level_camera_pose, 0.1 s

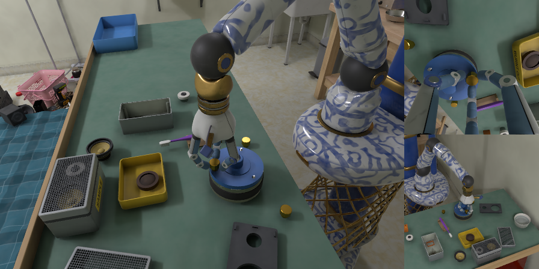R 10 440 420, 0 100 -1, -77 1 64, 27, tips 0 -22 146, 18 10 146, -18 11 146. Base. Camera 1413, -3 65 76, 100 4 0
R502610355500600499423501564027t500500500i500500500m500500500 B500500500

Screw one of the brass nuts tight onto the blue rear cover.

R502610355500600499402500520029t500499500i502501500
